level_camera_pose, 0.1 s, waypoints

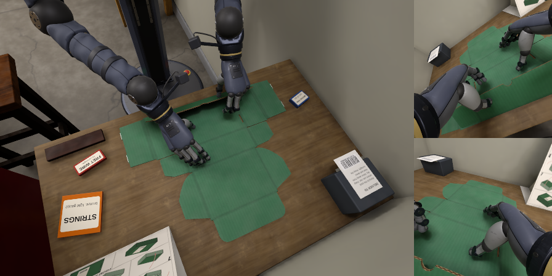R 4 611 248, 48 87 10, 36 -9 -93, 96, tips 17 -10 122, 21 106 124, 4 106 125, -12 107 122, -28 103 103. L 80 580 373, -13 99 -6, -41 0 91, 44, tips 15 -17 125, 24 -76 125, 6 -76 125, -10 -40 66, -22 -39 59. Base. Camera 631, 4 92 39, 100 -5 0
R501653312548587510536491407096t500500500i500500500m500500500r500500500l500500500 L520645343487599494459500591044t500500500i500500500m500500500r500500500l500500500 B500500500

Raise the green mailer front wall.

R501656313547588509537490408096t493503500r500496501l500501499 L521646342488599495458500591029t499495500r501499499l501500499
